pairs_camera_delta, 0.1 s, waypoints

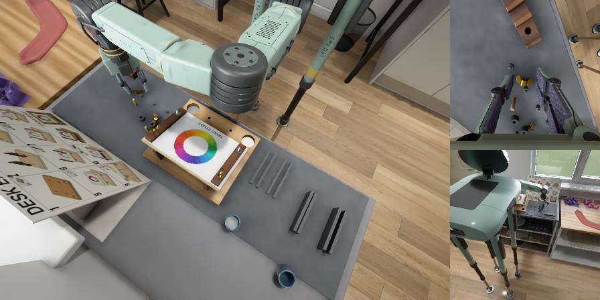R -295 -210 679, -5 38 92, 89 -41 21, 40. Base. Camera 1375, 5 -38 -92

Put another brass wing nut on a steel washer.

position x=+4 y=-5 z=-12 rotation rx=+4.2 ry=-6.3 rz=-1.0 grip=-10
